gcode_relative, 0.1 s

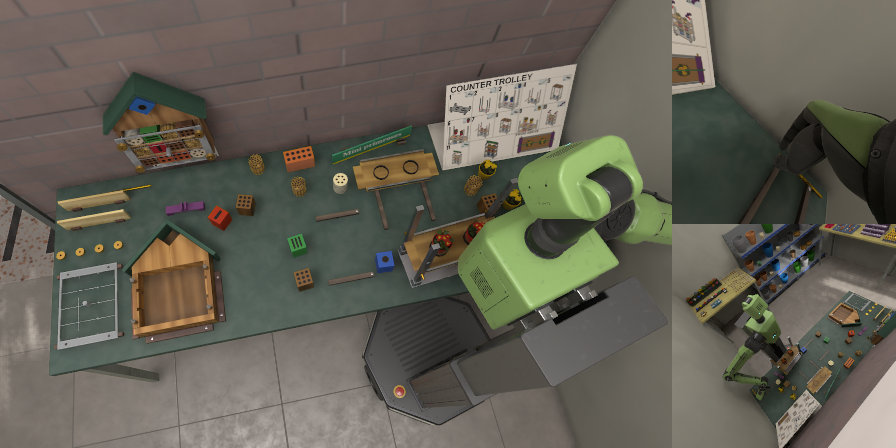R 189 -499 102, -2 -15 -99, 4 -99 15, 4, tips 15 33 124, 16 59 125, 6 44 75, -10 41 66. Base. Camera -42 430 1381, 35 -16 -92, -43 -90 -1

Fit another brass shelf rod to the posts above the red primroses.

G91 G1 X-18.4 Y-8.8 Z-4.1 A0.1 B-0.7 C-2.7 S3.8
